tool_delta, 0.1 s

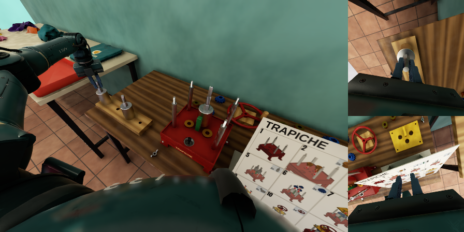R 425 188 94, 15 97 19, 77 0 -64, 24. L -399 385 573, 0 100 1, 90 -1 44, 16. Base. Head 19 47. Camera 533, 0 74 68, 100 0 0

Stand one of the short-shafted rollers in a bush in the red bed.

R500500500 L500500488500500500484 B500500500
